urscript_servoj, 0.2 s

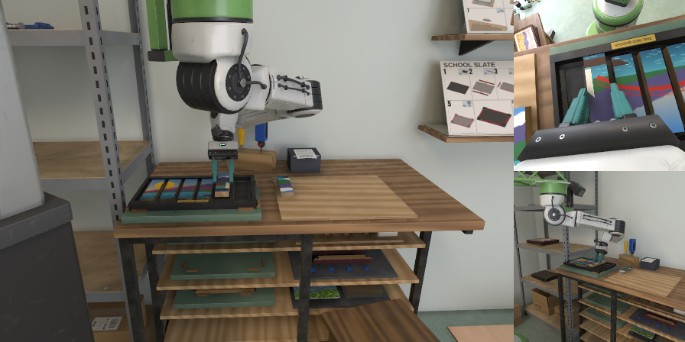R joints 6 80 -107 81 -76 98 -140, 642 240 925, -46 -32 -83, -57 82 0, 41. Torso joints 470. Base. Camera -200 -433 1335, 79 51 -34, 54 -84 0
servoj([0.1103, 1.3900, -1.8625, 1.4072, -1.3193, 1.7096, -2.4385])
rq_move(145)
set_torso([0.470])
set_base([0.000, 0.000, 0.0000])

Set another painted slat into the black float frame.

servoj([0.1023, 1.3835, -1.8680, 1.3943, -1.3264, 1.7066, -2.4515])
rq_move(171)
set_base([0.000, 0.000, 0.0002])
